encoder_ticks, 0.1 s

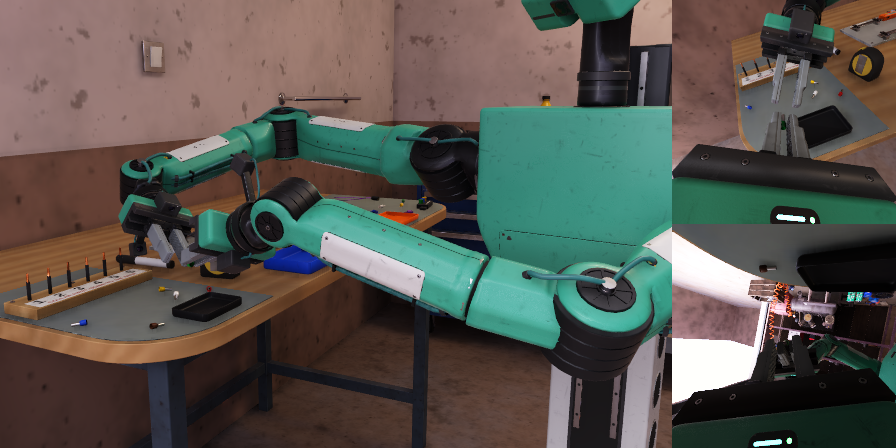R joints 40 99 -51 97 -16 64 -114, 492 -492 944, 36 84 -41, -91 22 -34, 22. L joints 71 -19 -70 68 -100 43 -41, 502 -438 952, -4 -91 -42, -92 19 -33, 8. Torso joints 503. Camera 1104 266 1179, -79 -59 -19, -60 80 0
2504,3169,1465,3156,1864,2773,756,22,2855,1832,1254,2818,911,2532,1587,8,503

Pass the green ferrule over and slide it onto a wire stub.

2504,3169,1465,3156,1863,2773,756,22,2856,1831,1259,2814,926,2539,1562,6,503
